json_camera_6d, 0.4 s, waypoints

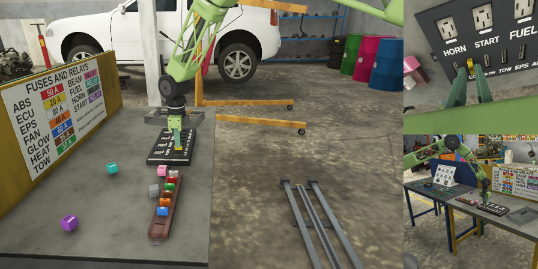R -91 45 1001, 2 91 42, 7 -42 90, 18. Base. Camera 510, -2 -91 -42
{"arm": {"position": [-0.091, 0.045, 1.001], "rotation": [-0.997, -0.013, 0.070, 0.069, -0.422, 0.904], "gripper": 0.018}, "base": [0.000, 0.000, 0.000]}

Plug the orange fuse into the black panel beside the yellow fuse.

{"arm": {"position": [-0.098, 0.088, 0.865], "rotation": [-0.998, -0.013, 0.069, 0.068, -0.421, 0.905], "gripper": 0.018}, "base": [0.000, 0.000, 0.001]}
